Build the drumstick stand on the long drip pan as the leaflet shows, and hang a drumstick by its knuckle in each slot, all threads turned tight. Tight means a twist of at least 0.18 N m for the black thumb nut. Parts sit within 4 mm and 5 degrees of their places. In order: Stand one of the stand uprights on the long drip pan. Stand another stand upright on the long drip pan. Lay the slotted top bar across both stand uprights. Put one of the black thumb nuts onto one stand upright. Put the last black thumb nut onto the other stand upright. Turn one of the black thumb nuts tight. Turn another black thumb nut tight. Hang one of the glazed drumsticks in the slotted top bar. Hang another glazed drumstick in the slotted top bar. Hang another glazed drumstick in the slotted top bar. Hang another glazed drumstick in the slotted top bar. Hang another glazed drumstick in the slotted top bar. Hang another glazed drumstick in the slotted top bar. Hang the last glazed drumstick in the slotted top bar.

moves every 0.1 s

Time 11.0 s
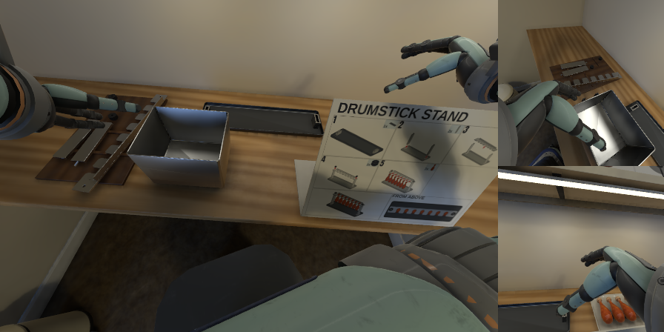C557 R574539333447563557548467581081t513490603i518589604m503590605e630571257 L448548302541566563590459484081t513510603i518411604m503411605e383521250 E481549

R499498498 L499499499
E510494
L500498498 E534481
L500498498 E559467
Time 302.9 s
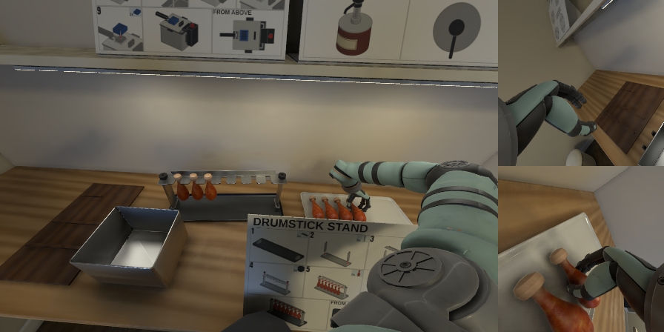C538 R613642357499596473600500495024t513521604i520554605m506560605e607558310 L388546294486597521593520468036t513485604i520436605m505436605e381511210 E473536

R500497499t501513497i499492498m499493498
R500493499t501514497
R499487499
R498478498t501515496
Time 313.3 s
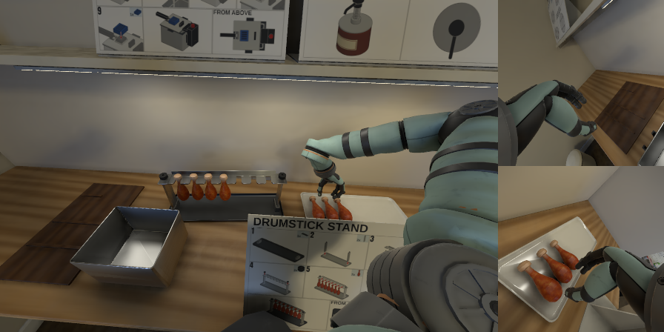C538 R577616354494599490600505495038t513514604i520565606m505565605e598531314 L388546294486597521593520468036t513485604i520436605m505436605e381511211 E473536

R549515510490500497500e504512501
R545514509491500497500e501511503
R537512507493500498500
R524506505496500498500
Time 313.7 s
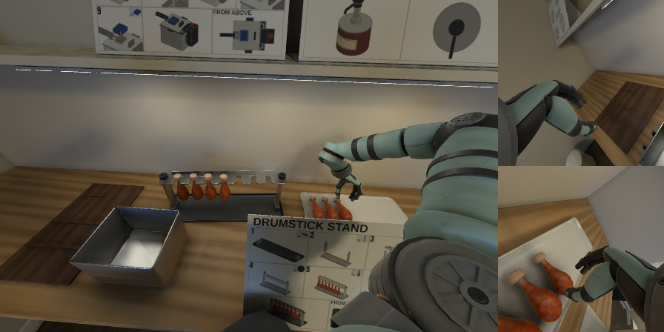C538 R596623357497597475600501495038t513514604i520565606m505565605e599536314 L388546294486597521593520468036t513485604i520436605m505436605e381511210 E473536

R512502502498500498500
R504500500
hold
hold
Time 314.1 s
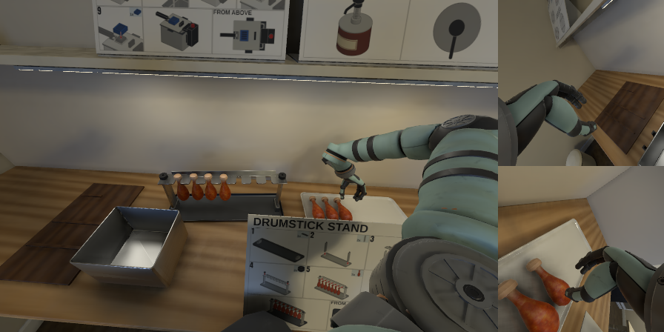C538 R600624358499596473600500495038t513514604i520565606m505565605e599537315 L388546294486597521593520468036t513485604i520436605m505436605e381511210 E473536

hold
hold
R499498499
R497498499
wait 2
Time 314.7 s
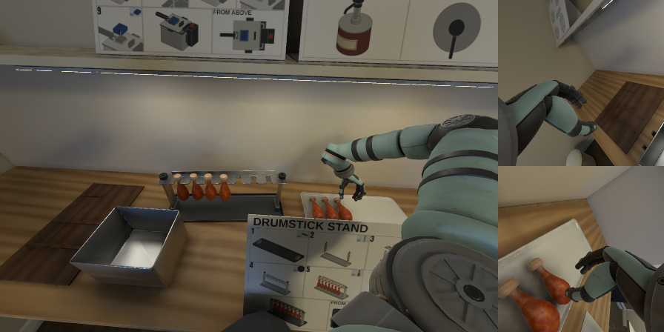C538 R599624358499596474600500495038t513514604i520565606m505565605e598537315 L388546294486597521593520468036t513485604i520436605m505436605e381511210 E473536

hold
R500508498
R500519498
R499524499
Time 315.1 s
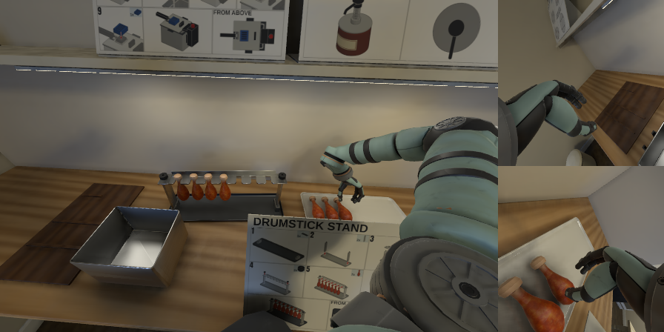C538 R599629358499596473600499495038t513514604i520565606m505565605e597539317 L388546294486597521593520468036t513485604i520436605m505436605e381511211 E473536

R499526499
R500523498
R500517498t500503500i500496500m500497500
R500512498t500505500i500494500m500495500
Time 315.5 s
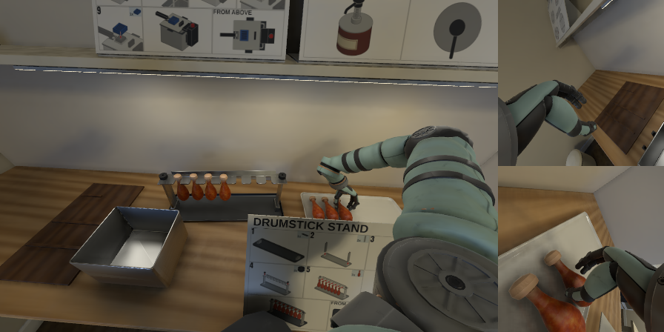C538 R599639358499596473600499495037t513515605i520564606m505564605e594545320 L388547294486597521593520468036t513485604i520436605m505436605e381511210 E473536

R500508498t500505500i500494500m500495500
Rt500505500i500494500m500497500
Rt500499500i500494500m500501500
Rt500499500i500494500
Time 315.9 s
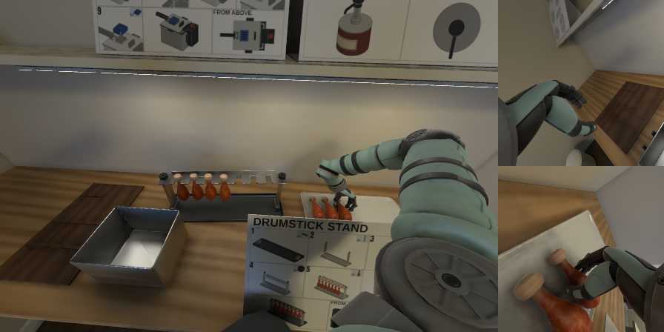C538 R599642358499596473600500495028t513519605i520557606m505562606e593546321 L388546294486597521593520468036t513485604i520436605m505436605e381511210 E473536

R500499499
Rt501508499i499497499m500496499
Rt501512498i499497499m500494499
hold
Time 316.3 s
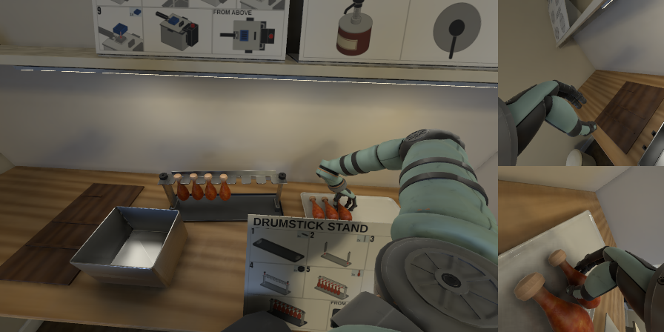C538 R599642358499596474600500495026t513519605i520554606m505561605e593546321 L388546294486597521593520468036t513485604i520436605m505436605e381511210 E473536

Rt501511498i499495499m500495499
Rt501512497i499494498m500494498
Rt501513497i499493498m500493498
hold
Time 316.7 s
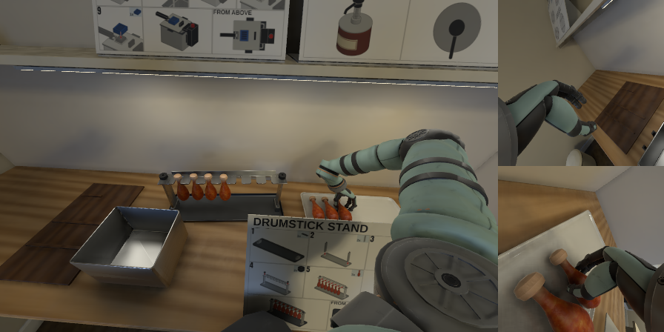C538 R599642358499596474600500495023t513521604i520554605m505560605e593546321 L388546294486597521593520468036t513485604i520436605m505436605e381511210 E473536

Rt501514497i499492498m500492498
R499497498t501515496
R499493498
R500488499t501516496
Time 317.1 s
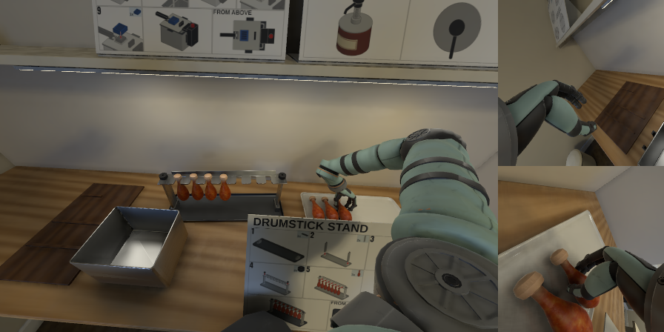C538 R599641358499596474600499495023t513521604i520553606m506559605e594546321 L388546294486597521593520468036t513485604i520436605m505436605e381511210 E473536

R499479499m499492497
R496470498501501500500t501516495
R487466497505501500500t501518495i498491497m499491497
R478465496508502499500t501519494
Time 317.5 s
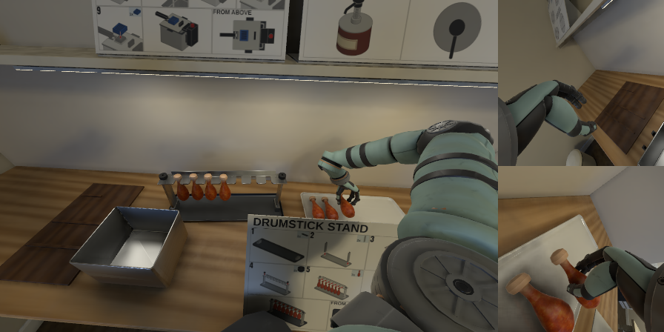C538 R597630358499597477600500494022t513521604i520553606m505559605e597539317 L388546294486597521593520468036t513485604i520436605m505436605e381511210 E473536

R467465494511503498500
R459465493514504498500
R455466492516504498500
R454466492516504498500
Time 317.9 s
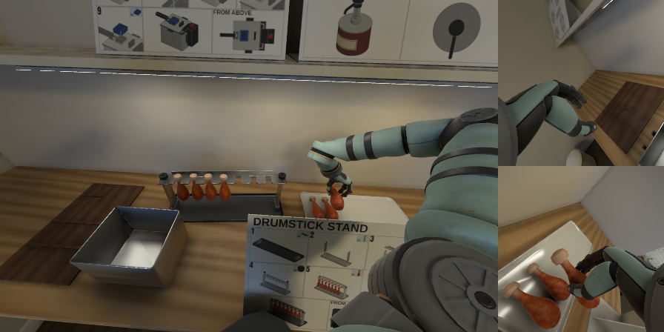C538 R580615356501600498599499489022t513522604i520554605m505559605e599533313 L388546294486597521593520468036t513485604i520436605m505436605e381511211 E473536

R454466492516504498500
R454467492516504498500
R454467492516504498500
R455467492516504498500e473484514
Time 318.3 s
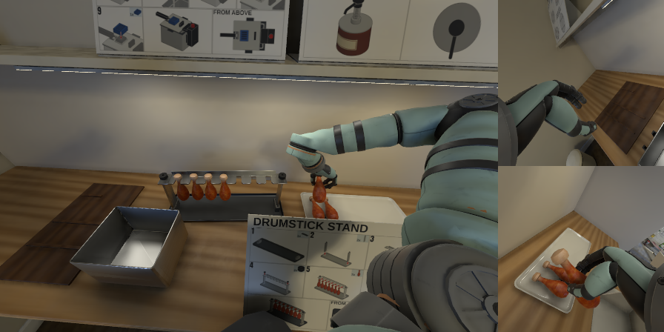C538 R561601353504597523599500483022t513522604i520554605m505559605e593528316 L388546294486597521593520468036t513485604i520436605m505436605e381511211 E473536

R455468492516504498500
R454469492516504498500
R455474492516503498500
R456479492517501498500e454483513
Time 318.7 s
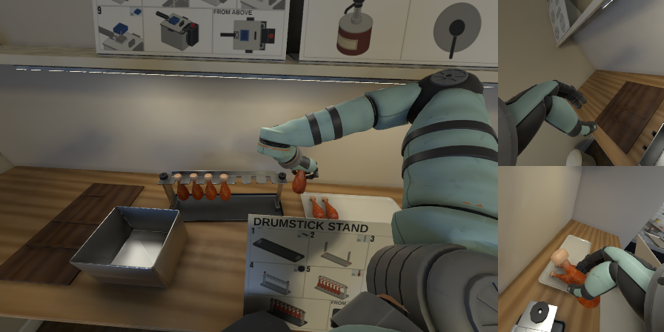C538 R541588351509588546598502478022t513522604i520553605m505559605e578521323 L389546294486597521593520468036t513485604i520436605m505436605e382510210 E473536

R458485492517500498500e450483510
R459491491516499498500e448487508
R460497492516498498500e443491505
R462503492517497498500e441495502
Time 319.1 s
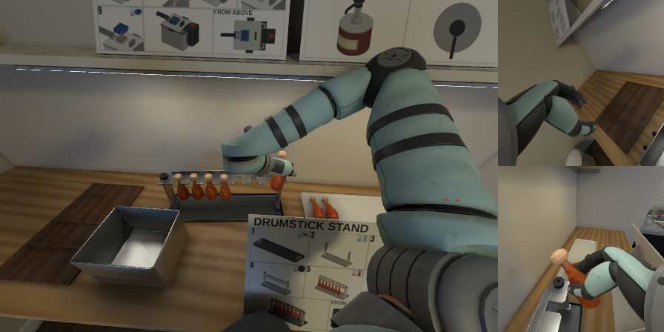C538 R525584349511575565598504479022t513522604i520553605m505559605e555514326 L389546294486597521593520468036t513485604i520436605m505436605e382510210 E473536

R463509492517496497500e440501500
R464514492517495497500e438508497
R465518492517494497500e436514492
R466521492517493496500e437519488
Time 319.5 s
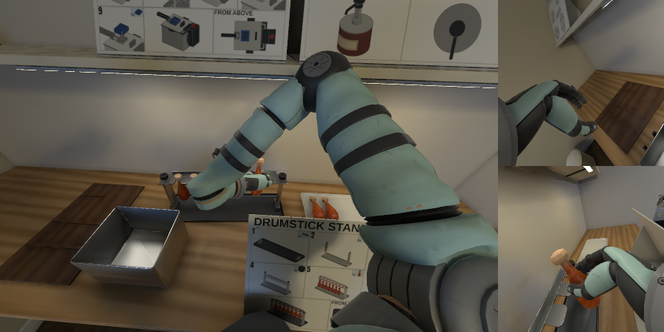C538 R506590346509551585599503488022t512522604i520553605m505559605e527517324 L389547294486597521593520468036t513485604i520436605m505436605e382511210 E473536

R468522493516493496500e442525485
R472523494514494497500t501518495m500490497e450526483
R481527498510495498500e463528487
R489529502506497499500
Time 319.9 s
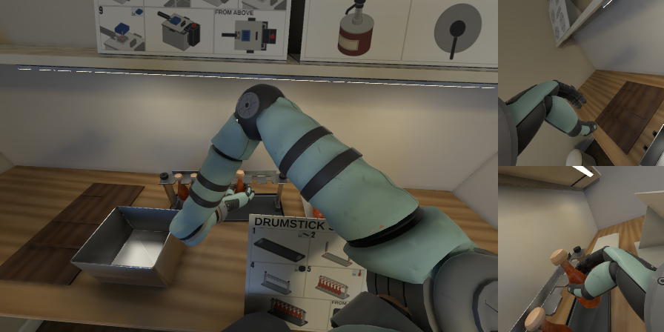C538 R494600344503531595600499497022t512522604i519553605m505559605e505529317 L389547294486597521593520468036t513485604i520436605m505436605e382511211 E473536

R497530505
R502528507500499501500
R503520505500499501500
R503511502
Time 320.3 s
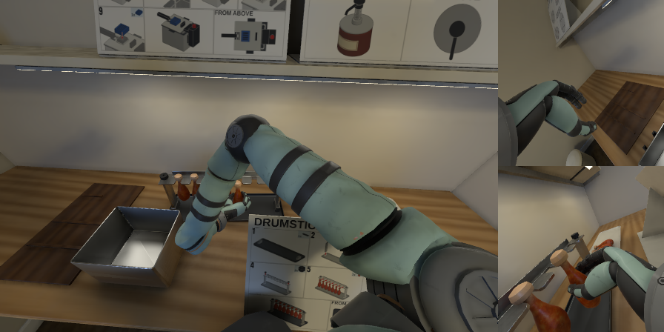C538 R492612347502529596600500498022t512522604i519553605m505559605e501540317 L389547294486597521593520468036t513485604i520436605m505436605e382511210 E473536

R502504500
hold
hold
hold
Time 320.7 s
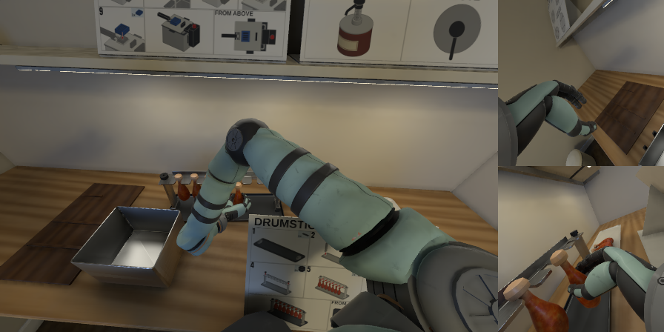C538 R493614347502529596600500498022t512522604i519553605m505559605e501542318 L389547294486597521593520468036t513485604i520436605m505436605e382511211 E473536

hold
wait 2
R503499500
hold
R503498499
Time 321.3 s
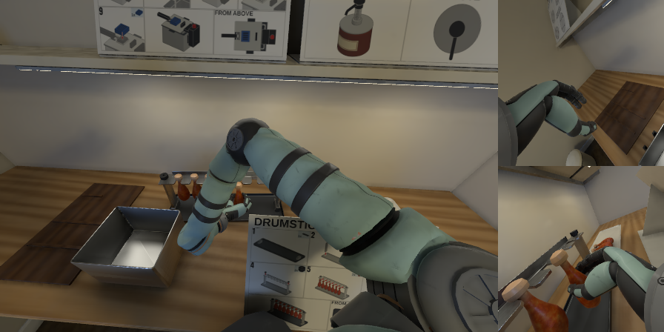C538 R493614347502529596600500498022t512522604i519553605m505559605e502542318 L389547294486597521593520468036t513485604i520436605m505436605e382511211 E473536

R502498499
hold
R501499501
R501498507502500501500
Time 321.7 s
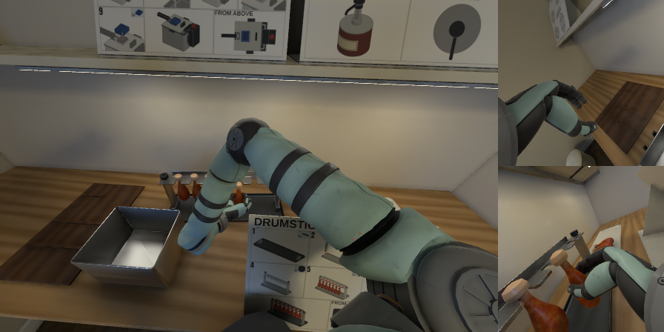C538 R493614348502529596600500498022t512522604i519553605m505559605e502541318 L389547294486597521593520468036t513485604i520436605m505436605e382511211 E473536

R500498514503501502500
R500499519
R501500521
R502501518
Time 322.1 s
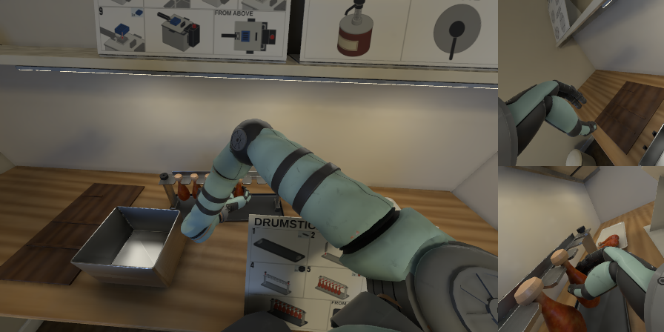C538 R493614356503527596600501497022t512522604i519553605m505559605e504543320 L389547294486597521593520468036t513485604i520436605m505436605e382511211 E473536

R501502514
R501501507
R501501501t502515496i500493498m499492497
Rt500506499i500498499m500497499
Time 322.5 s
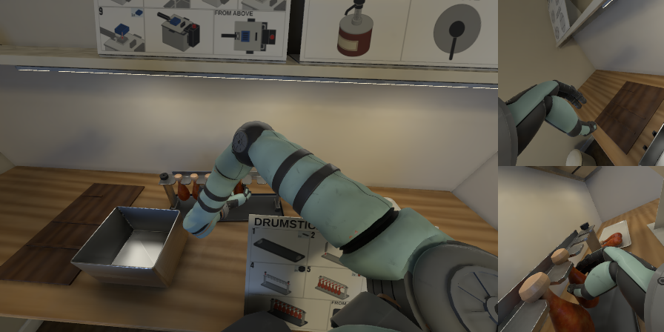C538 R492615360502527596600501497022t513521604i520553605m505559605e504544321 L389547294486597521593520468036t513485604i520436605m505436605e382511211 E473536

R502500500t499500500i500501500m500501500
Rt499499500i499501500m500501500
Rt499499500i499502500m500502500
Rt499498500i499502500m500502500
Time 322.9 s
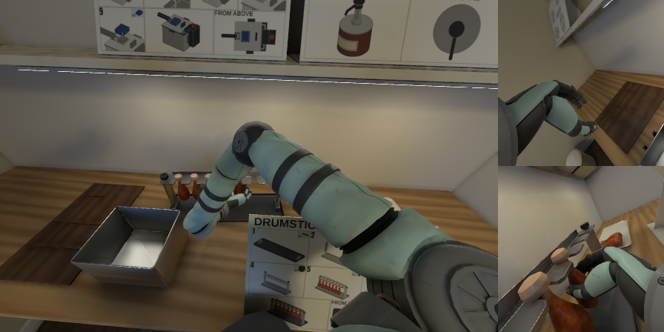C538 R493615360502527596600501497027t513519605i520555605m505561606e504544321 L389547294486597521593520468036t513485604i520436605m505436605e382511211 E473536

Rt499496500i500506500m500505500
Ri500507500m500504500
Rt500497500m500501500
Rt501500500m500498500
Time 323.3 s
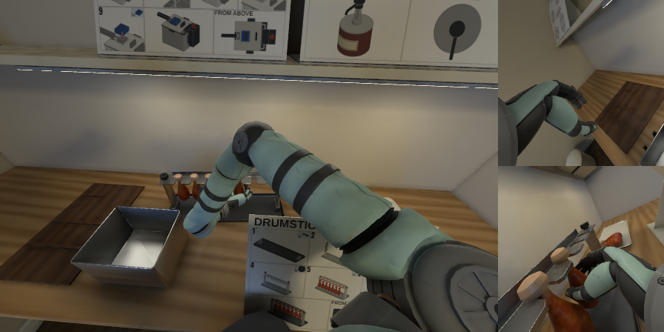C538 R493615360502527596600501497036t512515605i519563605m505564606e504544321 L389547294486597521593520468036t513485604i520436605m505436605e382511210 E473536

Ri501501500
hold
hold
R501498494
R501496487
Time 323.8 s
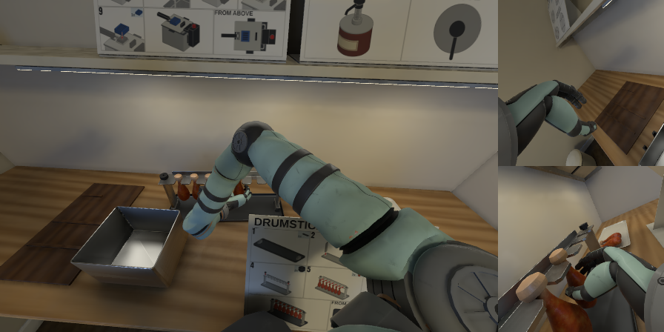C538 R493615359502527596600501497034t513516605i520563605m505563606e504544320 L389547294486597521593520468036t513485604i520436605m505436605e382511210 E473536

R501494478
R502490472499500501500t500498500i500502500m500502500
R507478474495501503500e508478502
R513466481491502504500e523465508
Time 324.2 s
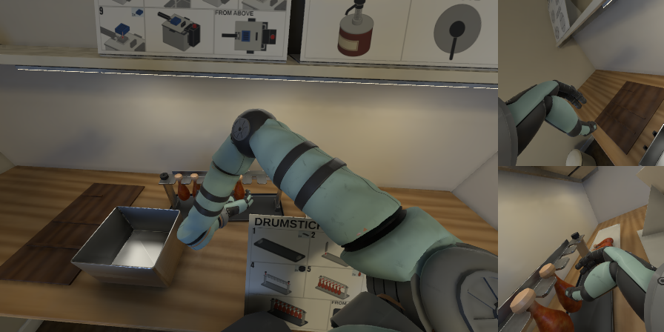C538 R494608347502532595600504497037t513515605i520564605m505564606e505538319 L389547294487597521593520468036t513485604i520436605m505436605e382511211 E473536

R519456489487503506500e537456510
R522450494485504507500e550450509
R525451497484504507500
R526455498483504506500
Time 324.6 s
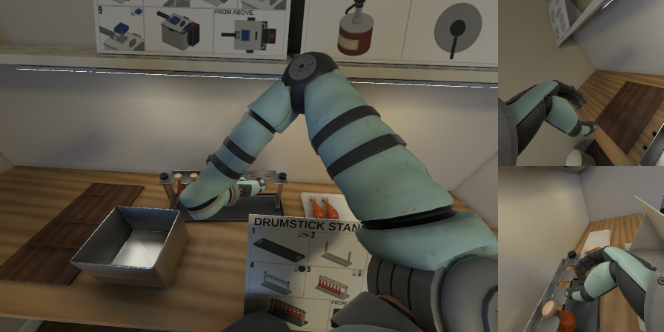C538 R503589344502553585599512490038t513514605i520565605m505565606e525517323 L389546294486597521593520468036t513485604i520436605m505436605e382511210 E473536

R529465499483503505500
R532476501483502504500
R535489504482501503500
R539500506482500501500
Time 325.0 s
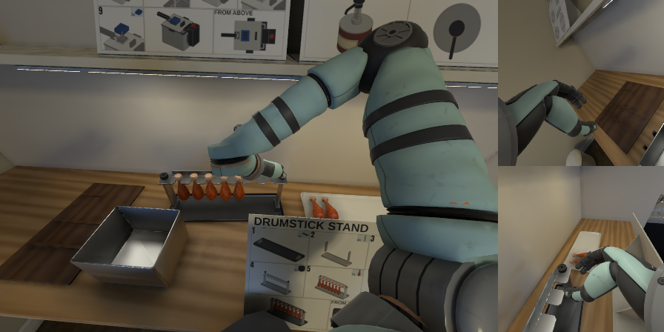C538 R517582345499574567598514485038t513514605i520565605m505565606e551508322 L389547294487597521593520468036t513485604i520436605m505436605e382511211 E473536

R542511508482498500500
R544519509482497500500
R546524509482498500500
R546526509482498499500
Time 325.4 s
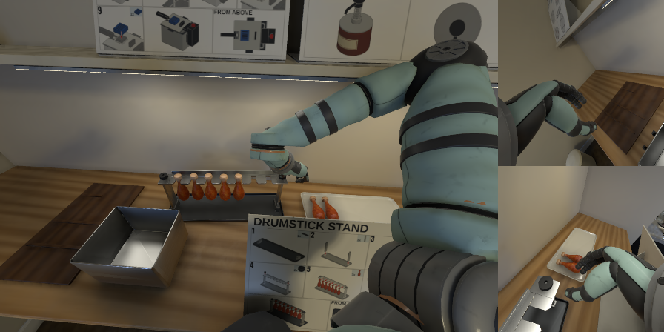C538 R537592348497590543598510485038t513514605i520565605m505565606e572512321 L389546294486597521593520468036t513485604i520436605m505436605e382511210 E473536

R546527510481497499500e539523495
R545527510481497500500e538526494
R546527510482497499500e530524494
R546527511482496499500e523522495
